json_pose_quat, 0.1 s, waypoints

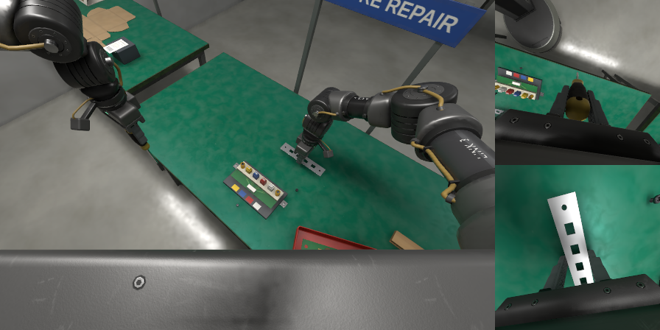R 572 -226 801, 0 0 -100, -74 67 0, 40. L 471 301 1074, -1 0 -100, 60 80 0, 32. Base. Head 0 60. Camera 117 0 1528, 50 0 -87, 0 -100 0
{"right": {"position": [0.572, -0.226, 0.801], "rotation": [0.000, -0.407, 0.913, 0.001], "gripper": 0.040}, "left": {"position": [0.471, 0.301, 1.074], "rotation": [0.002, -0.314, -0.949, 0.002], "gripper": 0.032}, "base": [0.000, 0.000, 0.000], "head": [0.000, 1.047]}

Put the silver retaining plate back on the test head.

{"right": {"position": [0.568, -0.222, 0.833], "rotation": [0.000, -0.402, 0.916, 0.001], "gripper": 0.030}, "left": {"position": [0.471, 0.300, 1.075], "rotation": [0.002, -0.322, -0.947, 0.002], "gripper": 0.000}, "base": [0.000, 0.000, 0.001], "head": [0.011, 1.043]}
